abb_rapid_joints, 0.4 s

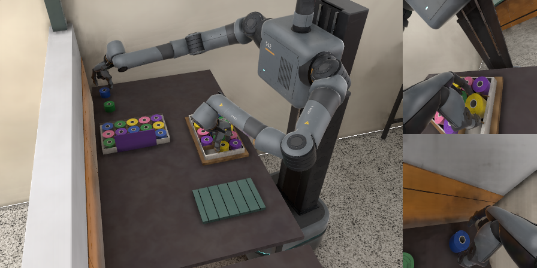R joints 41 52 -27 53 29 -66 60, 673 -592 66, 0 0 -100, 56 -83 0, 41, tips 17 7 124, 27 85 125, 6 44 74, -13 40 67. L joints 58 48 -68 119 105 -75 -70, 359 12 48, 0 1 -100, 82 58 0, 27, tips 17 -15 124, 26 -73 125, 6 -45 63, -13 -42 57. Torso joints 609. Base. Camera 876 942 997, -32 -69 -65, -90 43 -1
T_ROB_R: MoveAbsJ [40.8,51.5,-26.8,53.0,28.6,-66.2,59.9], vmax, fine, tool0;
T_ROB_R: g_MoveTo 40.6;
T_ROB_R: Set_thumb [16.8,7.2,123.7];
T_ROB_R: Set_index [27.0,85.1,125.0];
T_ROB_R: Set_middle [5.6,43.6,74.4];
T_ROB_R: Set_ring [-13.1,40.3,66.6];
T_ROB_L: MoveAbsJ [57.9,48.1,-68.2,118.7,104.8,-74.7,-70.2], vmax, fine, tool0;
T_ROB_L: g_MoveTo 27.4;
T_ROB_L: Set_thumb [16.7,-15.0,123.7];
T_ROB_L: Set_index [25.9,-72.7,124.8];
T_ROB_L: Set_middle [5.6,-45.1,62.9];
T_ROB_L: Set_ring [-13.5,-42.0,56.6];
Set_torso [609.4];
Set_base [0.0,0.0,0.0];

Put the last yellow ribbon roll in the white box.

T_ROB_R: MoveAbsJ [41.1,51.0,-27.2,51.3,28.6,-65.1,59.6], vmax, fine, tool0;
T_ROB_R: Set_thumb [16.9,6.7,123.7];
T_ROB_R: Set_index [27.3,85.6,125.0];
T_ROB_R: Set_middle [5.6,44.0,74.1];
T_ROB_R: Set_ring [-13.2,40.4,66.4];
T_ROB_L: MoveAbsJ [57.8,48.1,-68.3,118.7,104.7,-74.6,-70.1], vmax, fine, tool0;
T_ROB_L: g_MoveTo 12.1;
T_ROB_L: Set_thumb [17.7,-22.0,122.7];
T_ROB_L: Set_index [24.9,-65.7,123.8];
T_ROB_L: Set_middle [5.6,-44.6,63.6];
T_ROB_L: Set_ring [-13.3,-41.7,56.9];
